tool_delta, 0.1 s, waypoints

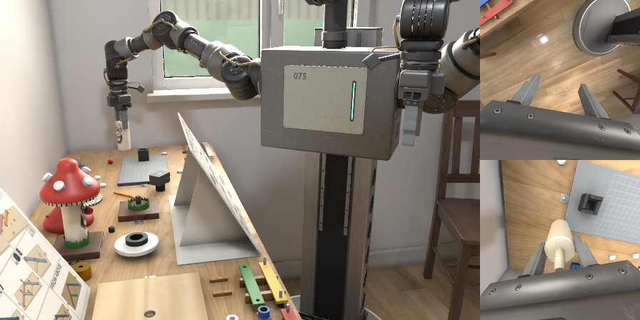R -460 375 1681, 0 100 1, 59 1 -81, 49. L 320 204 808, 0 100 0, 46 0 89, 72. Camera 518, 0 30 95, 100 1 0

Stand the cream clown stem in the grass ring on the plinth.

R451601479500499416490 L500500500500500498500
